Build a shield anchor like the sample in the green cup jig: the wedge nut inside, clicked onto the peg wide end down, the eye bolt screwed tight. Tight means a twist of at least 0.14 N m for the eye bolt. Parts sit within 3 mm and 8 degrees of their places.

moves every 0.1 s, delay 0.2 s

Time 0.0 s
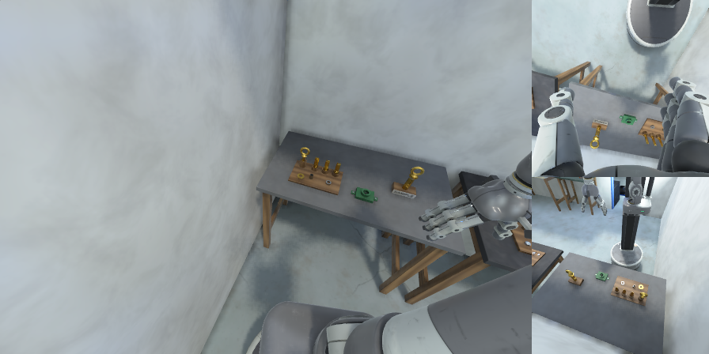C547 R638634325500600500401500512152t500408676i530590678m500590678r470590678e573529259

hold
B504500500
B515500500
B529500500
B542500500
B551500500
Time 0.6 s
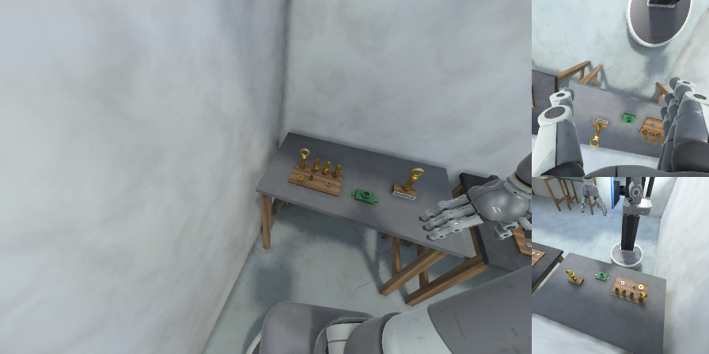C547 R638634325500600500401500512152t500408676i530590678m500590678r470590678e573529260

B557500499
B558500499
B556500500
B549500500
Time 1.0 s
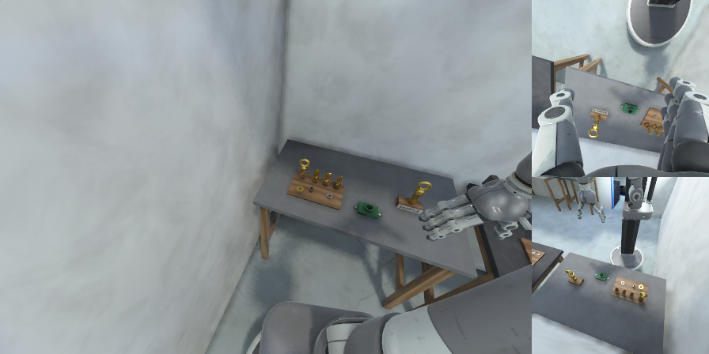C547 R638634325500600500401500512152t500408676i530590678m500590678r470590678e573529259

B540500500
B527500500
B513500500
hold
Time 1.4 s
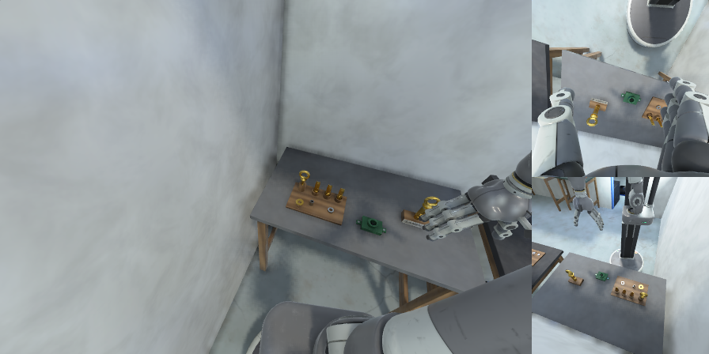C547 R638634325500600500401500512152t500408676i530590678m500590678r470590678e573529258

hold
hold
hold
hold
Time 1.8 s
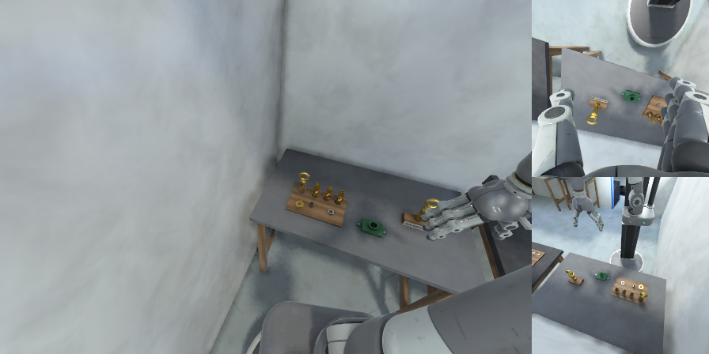C547 R638634325500600500401500512152t500408676i530590678m500590678r470590678e573529259

hold
Ri500502499r500502499
Ri500509496r500509496
Ri500517491r500517491
